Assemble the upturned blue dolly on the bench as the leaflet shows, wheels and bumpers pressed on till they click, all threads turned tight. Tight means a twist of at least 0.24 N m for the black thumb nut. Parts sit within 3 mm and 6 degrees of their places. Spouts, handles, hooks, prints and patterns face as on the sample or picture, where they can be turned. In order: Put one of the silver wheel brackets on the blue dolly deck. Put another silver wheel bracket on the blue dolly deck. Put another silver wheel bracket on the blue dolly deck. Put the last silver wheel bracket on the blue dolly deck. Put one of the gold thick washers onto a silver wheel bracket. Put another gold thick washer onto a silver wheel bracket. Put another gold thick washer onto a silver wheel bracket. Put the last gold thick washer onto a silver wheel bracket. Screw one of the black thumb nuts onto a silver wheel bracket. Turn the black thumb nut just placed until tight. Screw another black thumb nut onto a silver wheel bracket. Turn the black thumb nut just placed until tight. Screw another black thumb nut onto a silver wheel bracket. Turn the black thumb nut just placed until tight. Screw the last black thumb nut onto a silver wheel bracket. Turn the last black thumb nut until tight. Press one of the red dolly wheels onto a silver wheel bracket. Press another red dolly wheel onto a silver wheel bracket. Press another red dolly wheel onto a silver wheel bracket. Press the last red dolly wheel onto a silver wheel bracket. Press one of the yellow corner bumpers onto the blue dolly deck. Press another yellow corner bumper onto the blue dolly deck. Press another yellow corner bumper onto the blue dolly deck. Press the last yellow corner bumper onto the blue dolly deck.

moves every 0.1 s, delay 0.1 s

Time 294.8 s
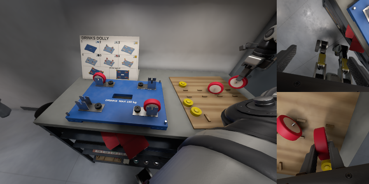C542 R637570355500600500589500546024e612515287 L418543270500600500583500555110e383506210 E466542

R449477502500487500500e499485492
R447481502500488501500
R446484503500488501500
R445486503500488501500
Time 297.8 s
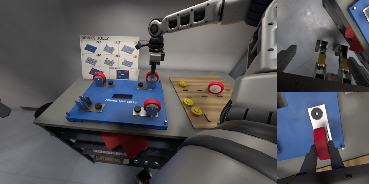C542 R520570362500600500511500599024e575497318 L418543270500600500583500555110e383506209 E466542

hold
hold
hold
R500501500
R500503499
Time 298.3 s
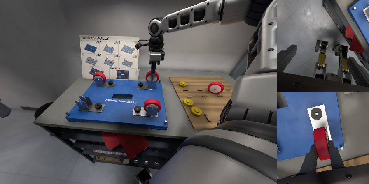C542 R520570362500600500511500599024e575497318 L418543270500600500583500555110e383506210 E466542

R500505499
R500506499
R500506500
R500505500
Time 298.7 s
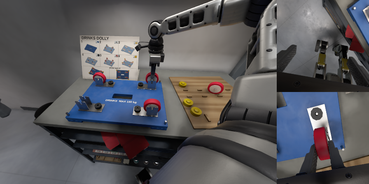C542 R520572361500600500511500599024e575497319 L418543270500600500583500555110e383506209 E466542

R500505500
R500505500
R500505500
R500505500
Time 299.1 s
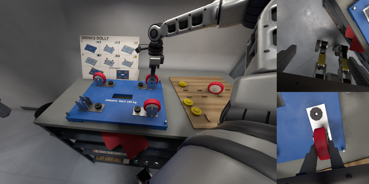C542 R520575362500600500511500599024e574498319 L418543270500600500583500555110e383506209 E466542

R500505499
R500505499
R500505500
R500505500
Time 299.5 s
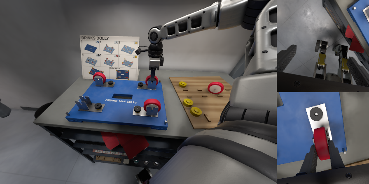C542 R520577361500600500511500599024e574499320 L418543270500600500583500555110e383506210 E466542

R500507500
R500509500
R500512500
R500514500
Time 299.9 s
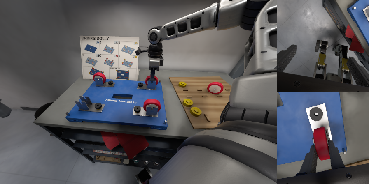C542 R520577362500600500511500599024e574499321 L418543270500600500583500555110e383506210 E466542

R500516500
R500519500
R500521500
R500502502
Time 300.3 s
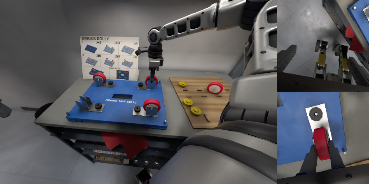C542 R520577362500600501511499599024e574499321 L418543270500600500583500555110e383506210 E466542

R500502501
hold
hold
hold
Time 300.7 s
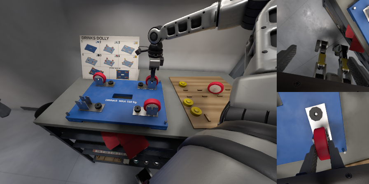C542 R520577362500600501511499599024e574499320 L418542270500600500583500555110e383506210 E466542

hold
R499500500
R499499500
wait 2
R499499500499499500514
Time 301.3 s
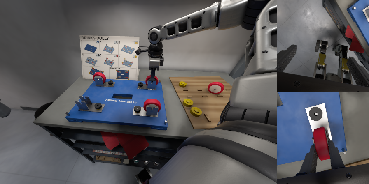C542 R520577361500600501511499599024e574499320 L418542270500600500583500555110e383506210 E466542

hold
hold
L500501500
R501494500500501500500
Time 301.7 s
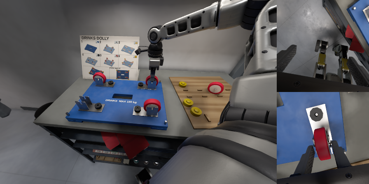C542 R520576361500600500510500599038e574499320 L418543270500600500583500555110e383506210 E466542

R502481500
R514473500501503501500
R534475498502506502500
R549482497502508503500
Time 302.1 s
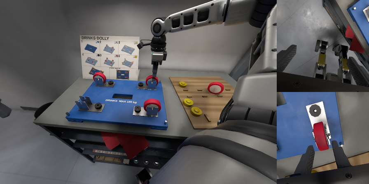C542 R527567361499600502515498599038e582498315 L418543270500600500583500555110e383506210 E466542

R555488497502509504500
R548494497501508503500
R532498498501505501500e527534488
R521499499500503500500
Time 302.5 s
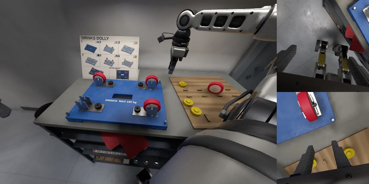C542 R544564360494600504525497597038e597509307 L418543270500600500583500555110e383506210 E466542

R519500499500503500500
R519500499501503501500
R516499499e508517494
R517499499500502500500e508482484
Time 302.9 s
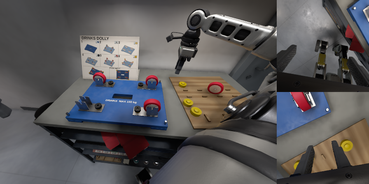C542 R553563360492600505529497596038e604524304 L418543270500600500583500555110e383506209 E466542

R529498498501505501500e510462472
R538500497501507502500
R545501497501508503500
R550502497501508503500
